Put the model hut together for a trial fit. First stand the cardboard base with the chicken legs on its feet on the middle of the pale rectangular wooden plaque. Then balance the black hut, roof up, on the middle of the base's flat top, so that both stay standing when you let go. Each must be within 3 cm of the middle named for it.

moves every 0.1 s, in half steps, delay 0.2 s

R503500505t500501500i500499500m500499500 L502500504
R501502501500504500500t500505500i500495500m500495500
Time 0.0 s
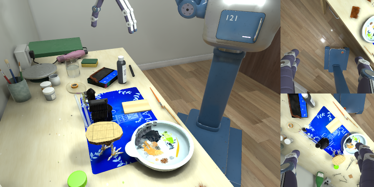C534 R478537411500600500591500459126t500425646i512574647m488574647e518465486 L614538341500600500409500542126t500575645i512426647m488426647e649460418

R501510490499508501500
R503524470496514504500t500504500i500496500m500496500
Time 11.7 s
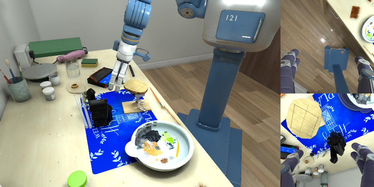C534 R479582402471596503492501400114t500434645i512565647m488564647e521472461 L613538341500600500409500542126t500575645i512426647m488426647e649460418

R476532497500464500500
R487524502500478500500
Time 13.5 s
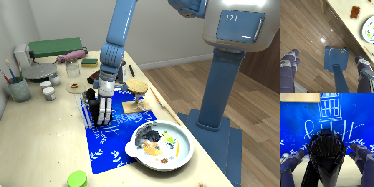C534 R462615394474596492530500405105t500439646i512560647m488561647e505497450 L614538341500600500409500542126t500575645i512426647m488426647e649460418

Rt500499500i500501500m500500499
Rt500505500i500494500m500495500
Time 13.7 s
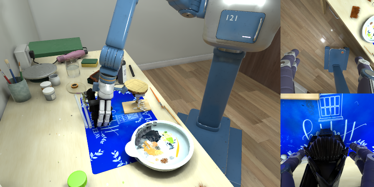C534 R461617394474596491531500405103t500440646i512560647m488560647e505498449 L614538341500600500409500542126t500575645i512426647m488426647e649460418

Rt500512500i500488500m500489500
Ri500488500m500488500
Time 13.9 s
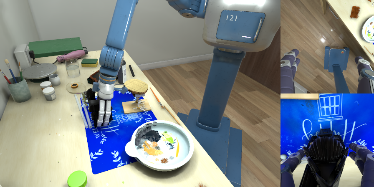C534 R461617394474596491531500405104t500439646i512559647m488560647e505498449 L614538341500600500409500542126t500575645i512426647m488426647e649460418

Rt500508500i500488500m500488500
Rt500505500i500495500m500490500
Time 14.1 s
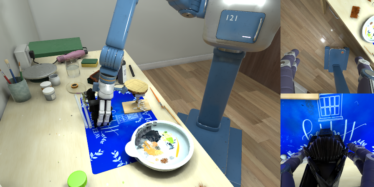C534 R461617394474596491531500405090t500446646i512552647m488554647e505498449 L614538341500600500409500542126t500575645i512426647m488426647e649460418

Rt500504500i500495500m500495500
Rt500502500m500500499
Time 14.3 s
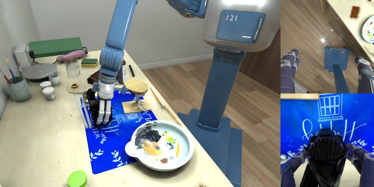C534 R461617394474596491531500405079t500450646i512546647m488547647e505498449 L614538341500600500409500542126t500575645i512426647m488426647e649460418

Rt500497500m500498500
Rt500501500i500496500m500494500
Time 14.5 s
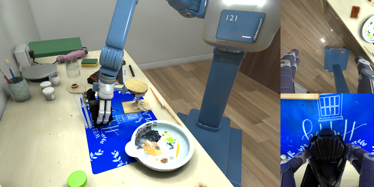C534 R461617394474596491531500405077t500451646i512544647m488545647e505498449 L614538341500600500409500542126t500575645i512426647m488426647e649460418

Rt500505500i500494500m500492500
Ri500494500m500494500
Rt500510500i500491500m500491500
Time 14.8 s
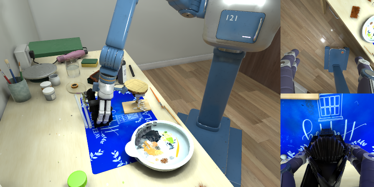C534 R461617394474596491531500405078t500449646i512543647m488545646e505498449 L614538341500600500409500542126t500575645i512426647m488426647e649460418

Rt500510500
Ri500491499
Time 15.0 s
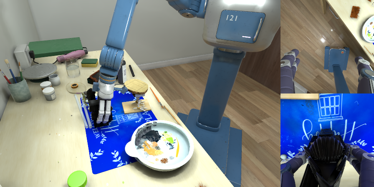C534 R461617394474596491531500405075t500450646i512541647m488543646e505498449 L614538341500600500409500542126t500575645i512426647m488426647e649460418

Ri500492499
hold
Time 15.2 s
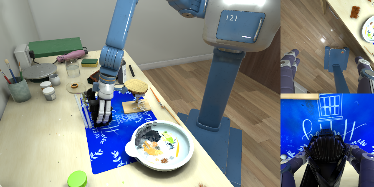C534 R461617394474596491531500405074t500451646i512541647m488542647e505498449 L614538341500600500409500542126t500575645i512426647m488426647e649460418

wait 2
R502496507
hold
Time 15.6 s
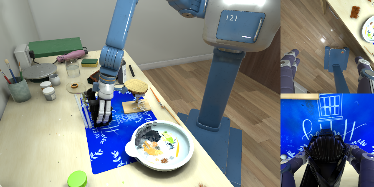C534 R461617394474596491531500405074t500451646i512541647m488542647e505498449 L614538341500600500409500542126t500575645i512426647m488426647e649460418

hold
hold
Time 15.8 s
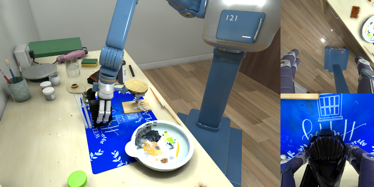C534 R461617394474596491531500405074t500451646i512541647m488542647e505498449 L614538341500600500409500542126t500575645i512426647m488426647e649460418

R502486510501504501500
R502472510501508501500
R502448507500514500500
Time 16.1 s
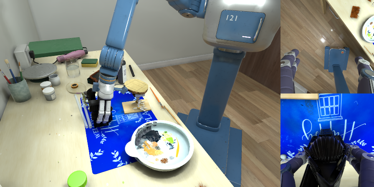C534 R461617394474596491530500405074t500451646i512541647m488542647e505498449 L614538341500600500409500542126t500575645i512426647m488426647e649460418

R502428507500520500500
R502408507499526501500
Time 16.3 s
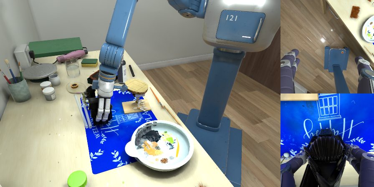C534 R461614394473596493527500404074t500451646i512541647m488542647e506497450 L613538341500600500409500542126t500575645i512426647m488426647e649460418

R503400505500528503500
R510400509501530501500
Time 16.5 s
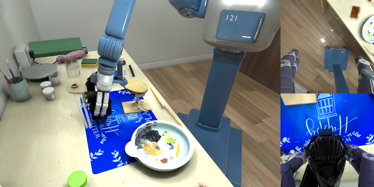C534 R461605394473596494519500402074t500451646i512541647m488542647e507493452 L613538341500600500409500542126t500575645i512426647m488426647e649460418

R522404517500532500500
R543422530500536500500
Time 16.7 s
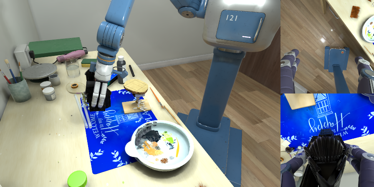C534 R462595394472596497509500400074t500451646i512541647m488542647e509487454 L614538341500600500409500542126t500575645i512426647m488426647e649460418

R563446540500536500500
R579470550501534501500
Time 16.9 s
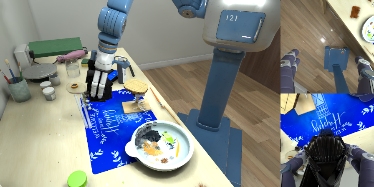C534 R465585395472596500497499400074t500451646i512541647m488542647e512481457 L613538341500600500409500542126t500575645i512426647m488426647e649460418

R585488555501530499500
R589498556501530499500
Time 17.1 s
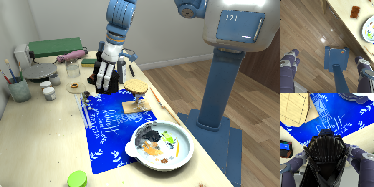C534 R472581399472596503485499401074t500451646i512541647m488542647e516476460 L614538341500600500409500542126t500575645i512426647m488426647e649460418

R586500553500528500500
R581500551500526500500
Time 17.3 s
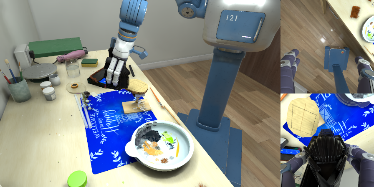C534 R481580405473596506474499403074t500451646i512541647m488542647e521471463 L614538341500600500409500542126t500575645i512426647m488426647e649460418

R570502544501522499500
R547508531501518499500
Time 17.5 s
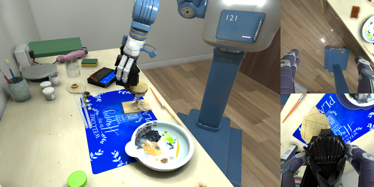C534 R490580410473596509465499407074t500451646i512541647m488542647e527467464 L613538341500600500409500542126t500575645i512426647m488426647e649460417

R522514517500512497500
hold
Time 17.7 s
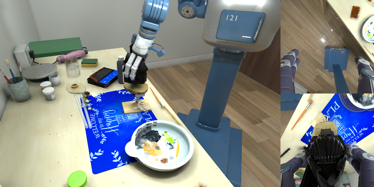C534 R497580414474596512457499409074t500451646i512541647m488542647e533464464 L614538341500600500409500542126t500575645i512426647m488426647e649460417

R500504506
hold
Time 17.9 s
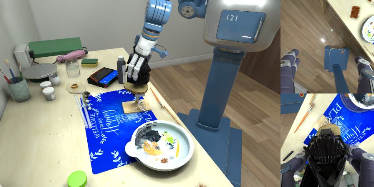C534 R499582415475596512454499411074t500451646i512541647m488542647e534464463 L614538341500600500409500542126t500575645i512426647m488426647e649460418

hold
hold
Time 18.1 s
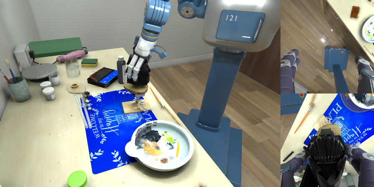C534 R499582415475596512454500411074t500451646i512541647m488542647e534464463 L613538341500600500409500542126t500575645i512426647m488426647e649460418

hold
hold
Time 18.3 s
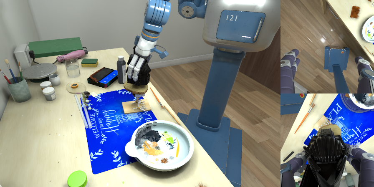C534 R499582415475596512454500411074t500451646i512541647m488542647e534464463 L614538341500600500409500542126t500575645i512426647m488426647e649460418

R499498504
hold
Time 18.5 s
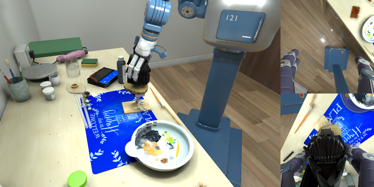C534 R499582415475596512454500411074t500451646i512541647m488542647e534464463 L614538341500600500409500542126t500575645i512426647m488426647e649460418

hold
R499504504
R499510504
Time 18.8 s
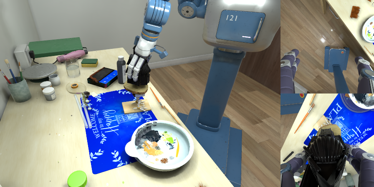C534 R499582415475596512454500411074t500451646i512541647m488542647e534464463 L614538341500600500409500542126t500575645i512426647m488426647e649460418

R499516504
R499516504
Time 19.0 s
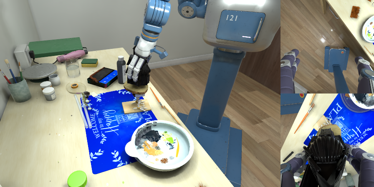C534 R499583415475596512454500411074t500451646i512541647m488542647e534464463 L614538341500600500409500542126t500575645i512426647m488426647e649460418

R499514504
R497512506
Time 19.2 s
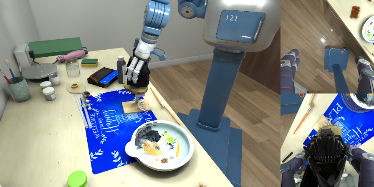C534 R499585415475596512454500411074t500451646i512541647m488542647e533465461 L614538341500600500409500542126t500575645i512426647m488426647e649460418

R499508507
R500502506t500507500i500494499m500494500
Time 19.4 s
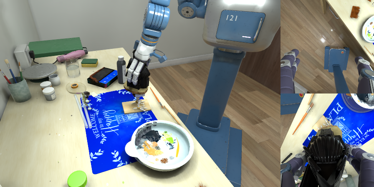C534 R498587415475596513454500411074t500451646i512541647m488542647e532466460 L614538341500600500409500542126t500575645i512426647m488426647e649460418

Rt500502500i500498500m500498500
Rt500499500i500501500m500501500
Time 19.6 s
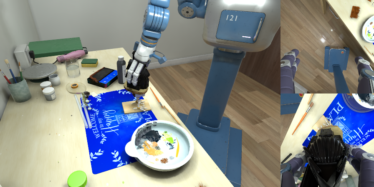C534 R498587415475596512454500411074t500451645i512541646m488542647e532467460 L614538341500600500409500542126t500575645i512426647m488426647e649460418

Rt500497500i500503500m500503500
Rt500495500i500505500m500505500
Rt500486500i500519500m500517500
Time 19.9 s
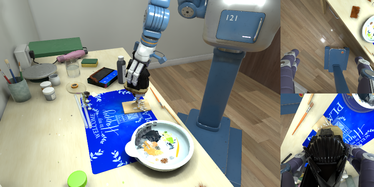C534 R498587415475596512454500411077t500449645i512542647m488544647e532467460 L614538341500600500409500542126t500575645i512426647m488426647e649460418

Rt500488500i500516500m500515500
Rt500495500m500510500
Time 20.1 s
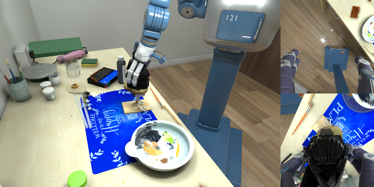C534 R498588415475596512454500411082t500446645i512545647m488546647e532467460 L614538341500600500409500542126t500575645i512426647m488426647e649460418

Rt500501500
hold
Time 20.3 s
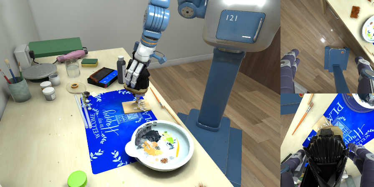C534 R498588415475596512454500411104t500437646i512557647m488558647e532467460 L614538341500600500409500542126t500575645i512426647m488426647e649460418

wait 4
R503490503t500491500i500511500m500511499
R506478503
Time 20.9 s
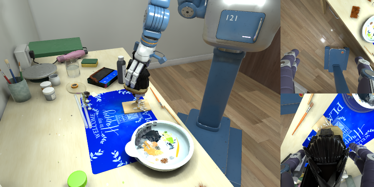C534 R498588415475596512454500411103t500440646i512559647m488559647e532467460 L614538341500600500409500542126t500575645i512426647m488426647e649460418

R508462500t500491500m500509500
R513450498
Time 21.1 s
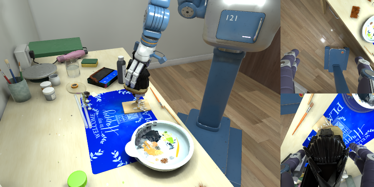C534 R499587415475596512454500411106t500438646i512561647m488561647e532466460 L613538341500600500409500542126t500575645i512426647m488426647e649460418

R517432496m500501500
R521420495
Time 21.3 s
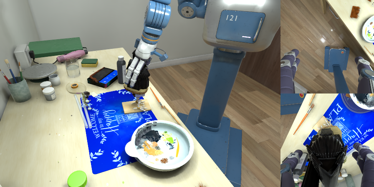C534 R499584415475596512454500411122t500431646i512569647m488569646e535465461 L613538341500600500409500542126t500575645i512426647m488426647e649460418

R524410492
R525408493
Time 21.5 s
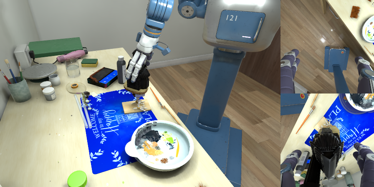C534 R501577414475596512454500411124t500429646i512570647m488570647e539462464 L614538341500600500409500542126t500575645i512426647m488426647e649460418

R522418493
R519430493
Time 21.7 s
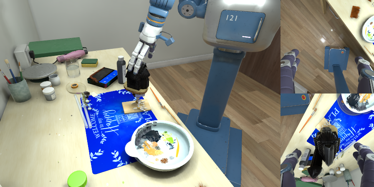C534 R503568413475596512454499411124t500429646i512570647m488570647e545459467 L614538341500600500409500542126t500575645i512426647m488426647e649460418

R514450496
R508468500
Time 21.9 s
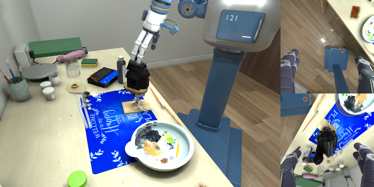C534 R506559412475596512454499411125t500429646i512570647m488570646e551457470 L614538341500600500409500542126t500575645i512426647m488426647e649460417

R504484501
hold
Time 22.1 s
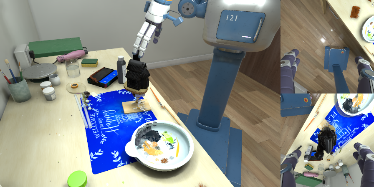C534 R507553411475596512454499411125t500429646i512570647m488570646e555456472 L614538341500600500409500542126t500575645i512426647m488426647e649460417

hold
hold
